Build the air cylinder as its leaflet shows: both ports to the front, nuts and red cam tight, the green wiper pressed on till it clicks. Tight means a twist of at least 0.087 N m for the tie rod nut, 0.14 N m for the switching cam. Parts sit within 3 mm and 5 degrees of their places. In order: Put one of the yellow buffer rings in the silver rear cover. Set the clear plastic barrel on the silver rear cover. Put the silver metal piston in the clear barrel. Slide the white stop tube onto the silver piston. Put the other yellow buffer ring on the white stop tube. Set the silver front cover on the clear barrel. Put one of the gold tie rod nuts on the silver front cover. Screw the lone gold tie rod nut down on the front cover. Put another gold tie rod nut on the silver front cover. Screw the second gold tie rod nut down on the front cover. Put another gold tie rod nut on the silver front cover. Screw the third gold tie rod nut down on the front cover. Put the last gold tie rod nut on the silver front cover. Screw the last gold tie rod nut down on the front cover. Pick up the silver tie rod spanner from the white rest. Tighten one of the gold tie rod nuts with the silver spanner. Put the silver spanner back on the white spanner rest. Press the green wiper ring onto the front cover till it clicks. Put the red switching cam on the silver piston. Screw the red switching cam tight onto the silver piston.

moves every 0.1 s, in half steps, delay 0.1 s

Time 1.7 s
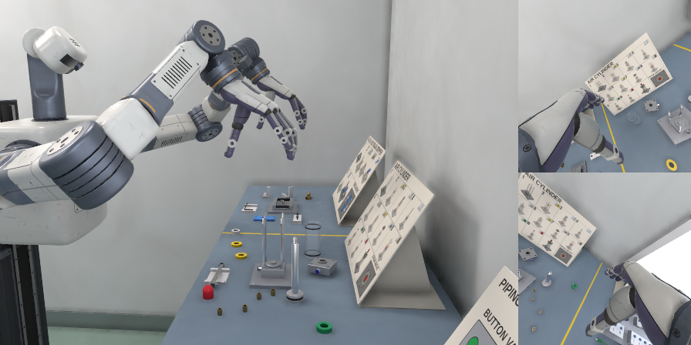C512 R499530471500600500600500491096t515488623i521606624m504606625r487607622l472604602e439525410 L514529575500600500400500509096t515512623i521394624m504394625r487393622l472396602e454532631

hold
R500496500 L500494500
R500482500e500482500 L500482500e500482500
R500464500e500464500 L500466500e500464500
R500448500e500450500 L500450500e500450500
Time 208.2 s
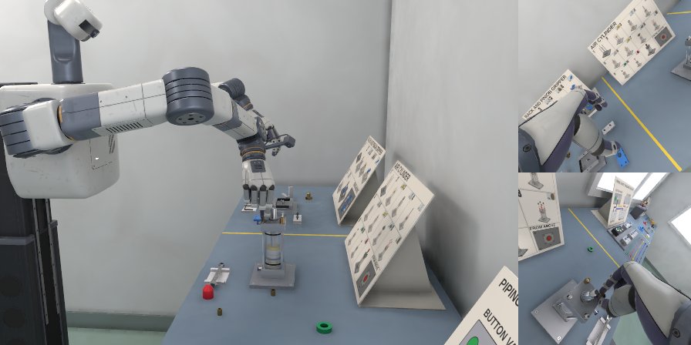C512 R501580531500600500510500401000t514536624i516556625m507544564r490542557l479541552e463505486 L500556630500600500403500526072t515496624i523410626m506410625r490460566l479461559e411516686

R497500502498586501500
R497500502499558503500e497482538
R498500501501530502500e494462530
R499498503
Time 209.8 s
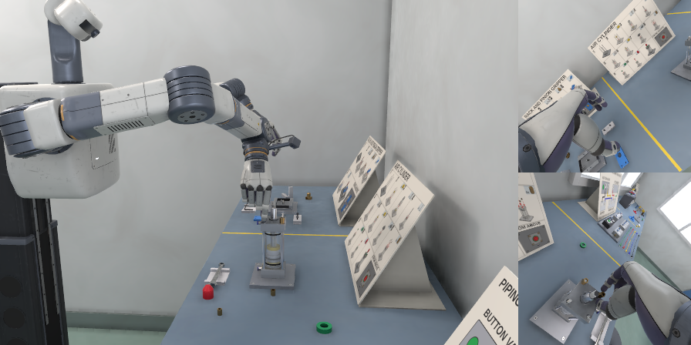C512 R501580531500600500513500401007t515532624i516563625m507545564r490542557l478541551e463504489 L500556630500600500403500526072t515496624i523410626m506410625r490460566l479461559e410516686

R502498499502388499500m499500504r500499506l500499504
R502500499502390499500m499498505l501498504
R502500499499390498500r500500503l501499503e476476417
R500500500500388500500m500499504r500500502
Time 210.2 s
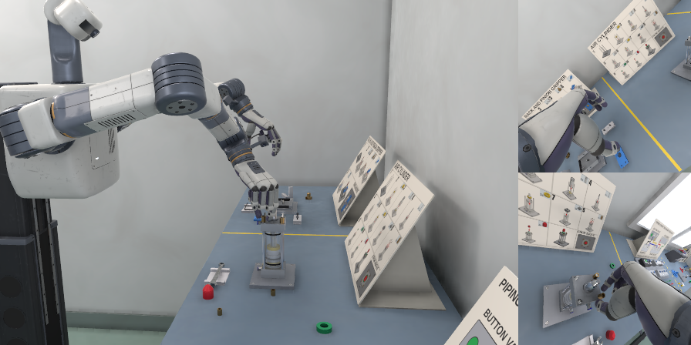C512 R501580531500600500582500443008t515530624i516563625m506543571r490541563l479539557e460498472 L500556630500600500404500526072t515496624i523410626m506410625r490460566l479461559e410516686

R498500501500390500500r500500502l500500502e467486411
R500500500502404499500
R500500500502430499500r500500501
R502500499502458499500t500504500i500496500
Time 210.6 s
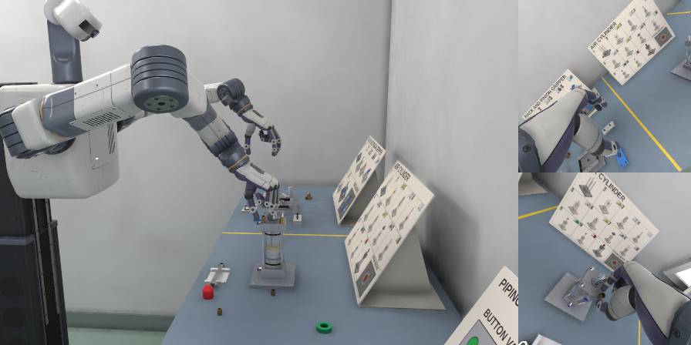C512 R501580531500600500600500502008t515530624i516563625m506543574r490541565l479539559e454497458 L500556630500600500403500526072t515496624i523410626m506410625r490460566l479461559e410516686

R502500499500478500500
Ri500496500
R501500502501502502500t500503500i501496500
R501500502503512501500t499503500e504496514
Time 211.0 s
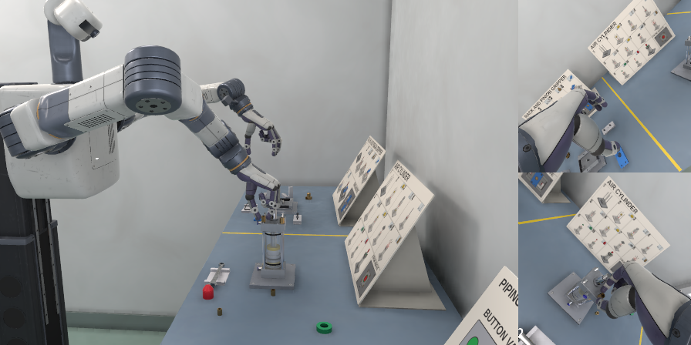C512 R501580531500600500599500512002t515534624i516559625m506543574r490541566l479539559e453497455 L500556630500600500403500526072t515496624i523410626m506410625r490460566l479461559e411516686

R501500502500524500500t500501500i500499500
R501500502500548500500t500503499i500496499
R501502502500580500500m500500497r500500497l501501498e527502566
R501502502500602500500t501504498i501496498
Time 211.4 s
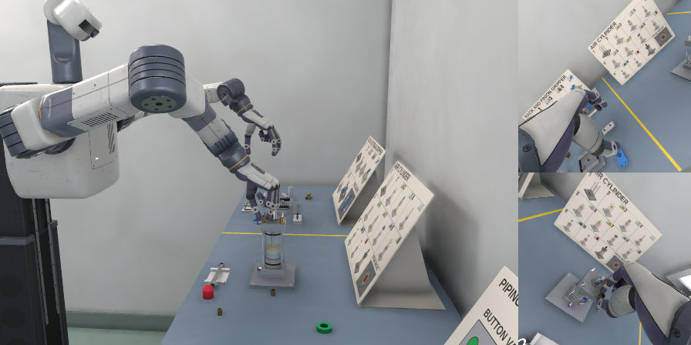C512 R501580531500600501599500483000t514535624i516557625m506543573r490541565l479539558e456497462 L500556630500600500403500526072t515496624i523410626m506410625r490460566l479461559e411516686

R501500502498612501500t502505498i501495498m500500497r500500497l501500497
R500500500498612501500t502507498i501495498m500500497r500500497l500500498e528520589
R499500498498614501500i501494498m500500497l500500498
R499500498498614501500t500506498i501493497m500500497r500500497l500501498
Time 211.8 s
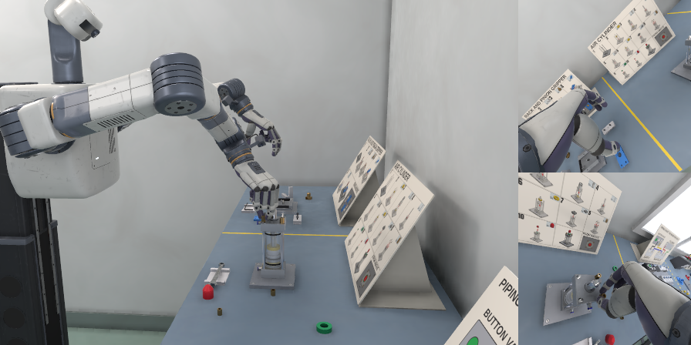C512 R501580531500600501568501427000t516537623i517556625m506543569r490541561l479539555e460499474 L500556630500600500403500526072t515496624i523410626m506410625r490460566l479461559e411516686

R497500499498612501500t500507498i501492497m500500497l501501498e514536565
R497500499498612501500m500500497r500501497l500501498
R496498501500612500500m500500497l500501498
R494500502500598500500r500501498
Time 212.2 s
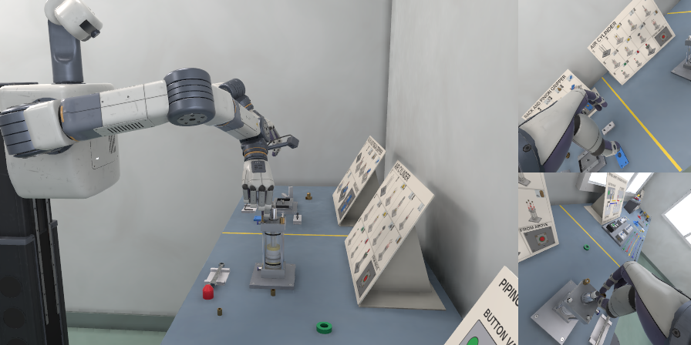C512 R502580531500600500501500400000t516538623i517556624m506544565r490541558l479541553e464505487 L501556630500600500403500526072t515496624i523410626m506410625r490460566l479461559e411516686

R492500503499570503500i501491497m500501498l500501499e500504533
R494500502501540502500t500503499i501496498m500501500e494464535
R495498503502514499500t499500500i500501500m500500501r500500501l500500501
R495498503502492499500t499498500i499502500l500499501e499488503
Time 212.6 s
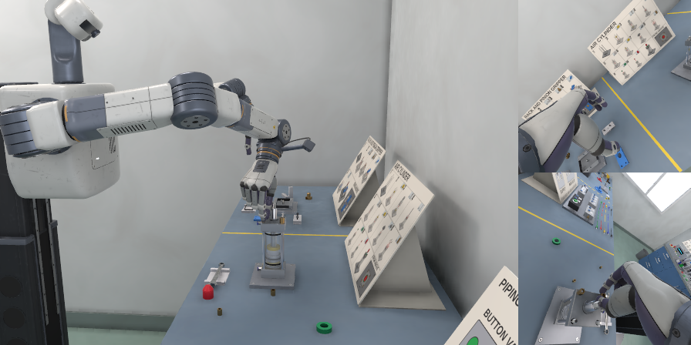C512 R501580531500600500459500409000t517537623i517556624m506544564r490542557l478542552e464507494 L501556629500600500404500526072t515496624i523410626m506410625r490460566l479461559e411516686

R495500503501476502500t499497500i499503500e502510484
R498502501501452502500e503512476
R502500499500422500500
R502500499502400499500
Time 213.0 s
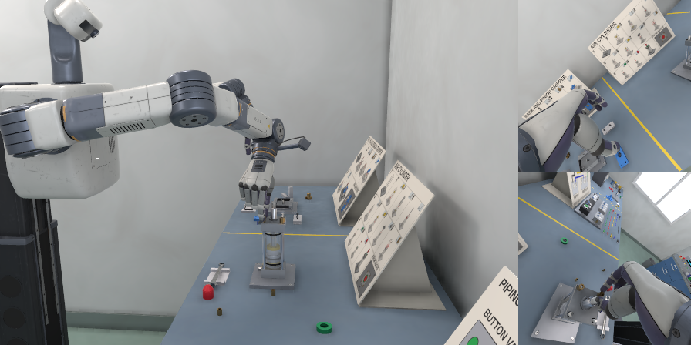C512 R500580531500600500479500402003t516534623i516560625m506544565r490542558l478541553e464507492 L500556630500600500403500526072t515496624i523410626m506410625r490460566l479461559e410516686

R500498500501390497500
R500500500500386500500m500500501
R500500500500388500500e482460437
R502500499500388500500
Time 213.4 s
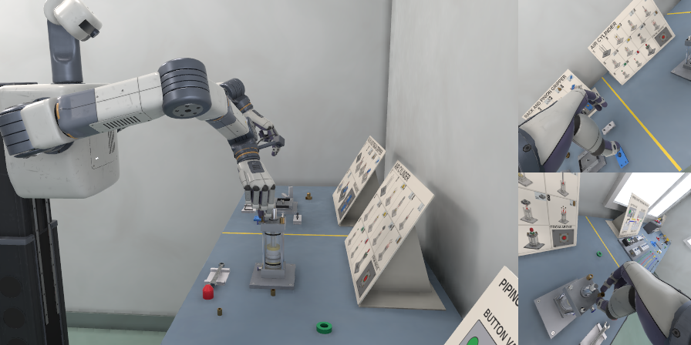C512 R501580531500600500556501417003t516534623i516560625m506544565r490542558l478541553e462499480 L500556630500600500403500526072t515496624i523410626m506410625r490460566l479461559e410516686

R502500499502390499500
R500498500502390499500t500498500i500502500m500500502r500499503l500500502e472482411
R500500500502390499500m500499503r500498503
R500498500502402499500t499498501i499502501m500498504r500498503
